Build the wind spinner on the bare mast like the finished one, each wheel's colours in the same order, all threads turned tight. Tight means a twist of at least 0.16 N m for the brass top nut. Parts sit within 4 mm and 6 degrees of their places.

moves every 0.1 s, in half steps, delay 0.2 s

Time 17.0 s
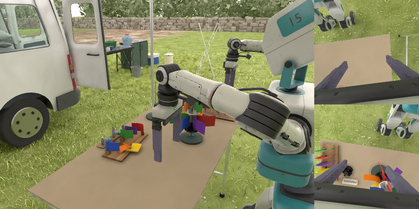C522 R602603570500600500450500413128e677544566 L502604416500600500450500414128e547544356

hold
R500494500 L500494500
R500482500e500482500 L500482500e500482500
R500466500e500464500 L500466500e500464500
R500454500e500456500 L500454500e500456500
R500448500e500454498 L500448500e502456502
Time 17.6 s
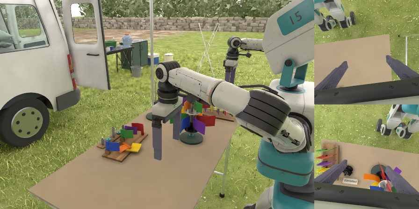C522 R602598570500600500450500413128e676540566 L502600416500600500450500413128e547540356

R500454500e500458498 L500454500e500458502
R500462500e500462500 L500462500e500460500
R500468500e500464502 L500468500e500462498
R500478500e502470504 L500478500e498470496
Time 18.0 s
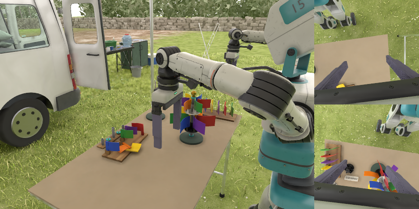C522 R602588570500600500450500413128e676530566 L502590416500600500450500413128e547531357

hold
hold
hold
hold
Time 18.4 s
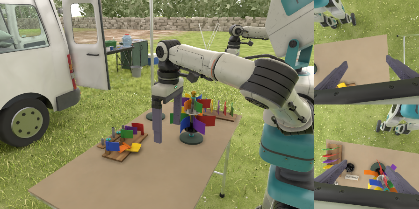C522 R602585570500600500450500413128e677526566 L502587416500600500450500414128e547527356

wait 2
L500500498500498500500
L499500492500494500500
L499500484500490500500
L498500478502484502500e513502485
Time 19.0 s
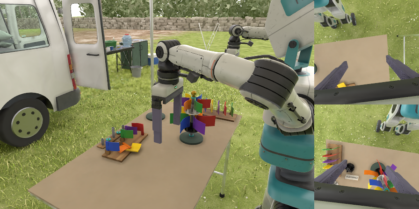C522 R602585570500600500450500413128e677526566 L502587416500600500451500413128e547527356

L498500474502480502500e517502483
L498500470502476500500e517506479
L498502464502472500500e516508477
L499504460502470500500e520510473
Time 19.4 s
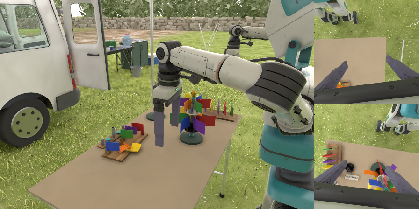C522 R602585570500600500450500413128e676526566 L501587411499600502463501407128e550528351

L503508460504466500500e522516470
L503512460504462500500e524520468
L505514460504462498500e522524468
L508518463506460496500e522526468
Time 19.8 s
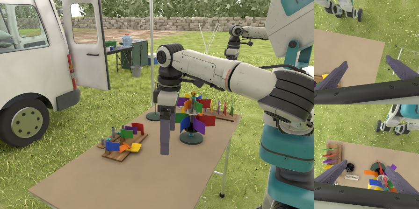C522 R602585570500600500450500413128e676526566 L502589402498600504487504401128e555532345

L510524467508458495500e522532468
L512528471508458493500e518536471
L515530479509458491500e514540473
L515534487509458489500e512542475
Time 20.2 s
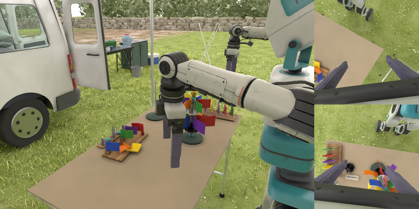C522 R602585570500600500450500413128e676526566 L503593394499600510519510402128e560540337

L516538497509460487500e505544482
L517538507509462487500e501550484
L517538515507464487500e495554488
L518538523507466485500e490550495
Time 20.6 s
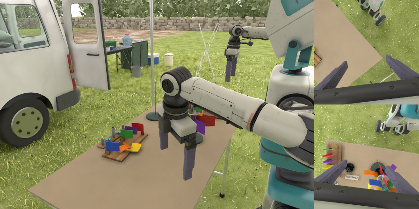C522 R602585570500600500450500413128e677526566 L507601392503598518550514414128e561550333

L516536533507468485500e486548499
L517532541505470486500e476548506
L517528545503472486500e472544508
L517524549501476486500
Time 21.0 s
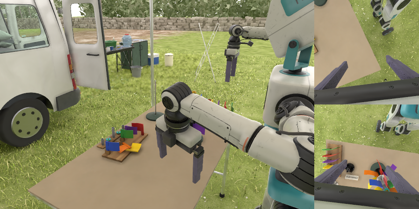C522 R602585570500600500450500413128e676526566 L510609398508597525572512431128e558561332

L516520553499478488500
L518518553497478490500
Re500500500 L518512551495480492500e467518522
L515508547493482492500e464510527
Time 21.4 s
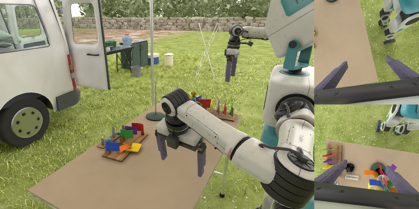C522 R602585570500600500450500413128e677526566 L514614410513596527584504446128e552568336

Re500498500 L513504547492482495500e464502529
Re500502500 L513504543490484497500e468496528
L513500537490486501500e470494526
Re500498500 L512500529490486501500e474488524
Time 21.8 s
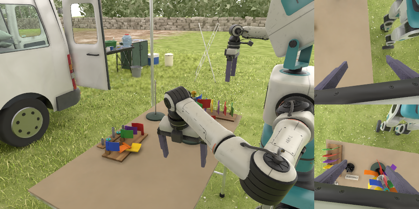C522 R602585570500600500450500413128e676526566 L517616420514596523591497458128e544569342

Re500502500 L510500523490486503500e478482524
L505496522490486505500e481482521
L505496518490486505500e483482519
L503496514490488505500e483480521
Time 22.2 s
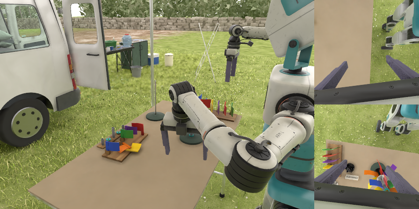C522 R602585570500600500450500413128e676526566 L520616426510598516595495469128e538566348

L503496510490490505500e485482519
L502496506492490505500e489484517
L500496504494490504500
L498496504494492504500e495482508
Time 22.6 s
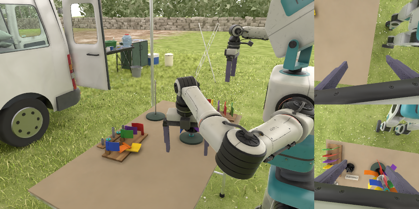C522 R602585570500600500450500413128e676526566 L521615429505599509598497478128e535562352

L500498502494494504500
L500498502496496504500
hold
hold
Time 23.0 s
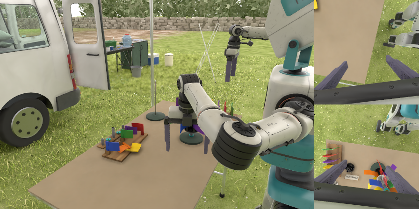C522 R602585570500600500450500413128e676526566 L521615430501600505599500484128e534559354

hold
hold
R504500502500504500500
R506500504498508502500
R510502505496510504500
